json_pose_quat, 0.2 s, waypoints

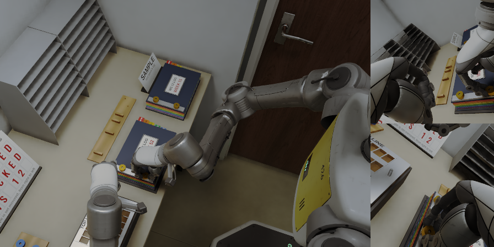R 555 -10 66, 0 0 -100, 100 -3 0, 11, tips 16 36 133, 26 64 135, 6 64 135, -11 47 60. L 618 90 161, 13 -23 -96, -49 83 -27, 0, tips 25 -69 94, 24 -58 110, 6 -43 69, -11 -41 63. Base. Camera 346 483 1128, 12 -56 -82, -95 -31 8
{"right": {"position": [0.555, -0.010, 0.066], "rotation": [0.000, 0.717, 0.697, 0.000], "gripper": 0.011, "thumb": [0.016, 0.036, 0.133], "index": [0.026, 0.064, 0.135], "middle": [0.006, 0.064, 0.135], "ring": [-0.011, 0.047, 0.060]}, "left": {"position": [0.618, 0.090, 0.161], "rotation": [0.034, -0.259, 0.956, -0.131], "gripper": 0.000, "thumb": [0.025, -0.069, 0.094], "index": [0.024, -0.058, 0.110], "middle": [0.006, -0.043, 0.069], "ring": [-0.011, -0.041, 0.063]}, "base": [0.000, 0.000, 0.000]}

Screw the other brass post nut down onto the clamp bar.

{"right": {"position": [0.556, -0.009, 0.067], "rotation": [0.000, 0.718, 0.697, 0.000], "gripper": 0.000, "thumb": [0.015, 0.052, 0.128], "index": [0.024, 0.055, 0.132], "middle": [0.006, 0.057, 0.132]}, "left": {"thumb": [0.024, -0.067, 0.102], "index": [0.023, -0.050, 0.075]}}
